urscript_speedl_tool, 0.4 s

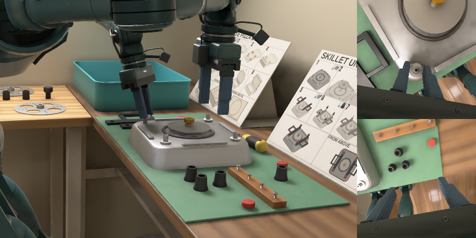R 81 236 1043, -1 100 0, 36 0 -93, 80. L -67 354 1405, 27 96 -11, -39 0 -92, 25. Base. Camera 1241, 1 25 97, 100 -6 0

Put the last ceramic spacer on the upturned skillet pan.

speedl(in_tool([0.000, 0.000, 0.000, 0.00, 0.00, 0.00]), a=5) # right
rq_move(69) # right
speedl(in_tool([-0.002, 0.000, 0.006, -0.01, 0.00, 0.02]), a=5) # left
rq_move(255) # left
set_base([0.000, 0.000, 0.000])
